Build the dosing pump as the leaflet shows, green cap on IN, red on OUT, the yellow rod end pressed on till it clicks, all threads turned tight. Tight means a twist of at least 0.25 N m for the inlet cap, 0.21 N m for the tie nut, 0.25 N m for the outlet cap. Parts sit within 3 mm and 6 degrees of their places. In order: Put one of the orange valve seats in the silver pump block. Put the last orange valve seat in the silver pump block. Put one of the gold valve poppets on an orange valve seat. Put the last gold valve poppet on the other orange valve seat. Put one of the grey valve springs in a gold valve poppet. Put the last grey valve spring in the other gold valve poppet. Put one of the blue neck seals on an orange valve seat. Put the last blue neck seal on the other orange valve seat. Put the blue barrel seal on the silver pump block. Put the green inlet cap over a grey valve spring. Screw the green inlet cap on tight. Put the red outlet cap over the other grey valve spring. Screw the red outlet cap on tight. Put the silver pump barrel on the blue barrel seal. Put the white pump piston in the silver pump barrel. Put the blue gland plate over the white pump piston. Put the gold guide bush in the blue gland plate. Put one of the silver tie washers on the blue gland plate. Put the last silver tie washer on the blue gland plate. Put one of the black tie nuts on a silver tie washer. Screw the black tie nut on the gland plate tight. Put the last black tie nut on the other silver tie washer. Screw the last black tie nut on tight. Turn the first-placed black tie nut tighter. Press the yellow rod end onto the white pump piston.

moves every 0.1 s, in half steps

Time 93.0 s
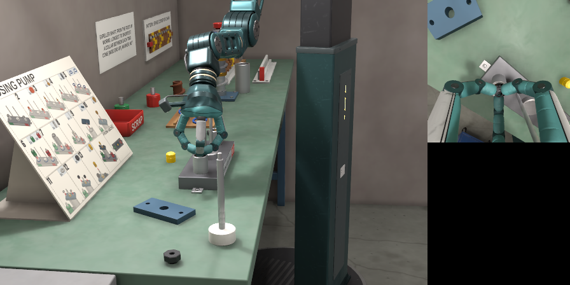C517 R490602559492600497499503600011t500486636i512507636m488507637e518542640

Rt500498500i502501500m498501500
Rt500497500i502501500
Ri503502500m498501500
Rt500498500m497502500
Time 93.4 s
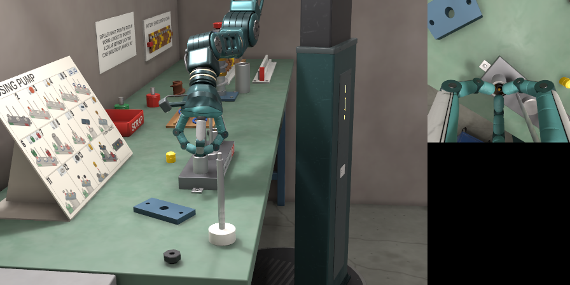C517 R490602559492600497499503600016t500483636i514508636m486508637e518542640

hold
Rt500499501
hold
hold
R501480502t500495500i505503500m495503500
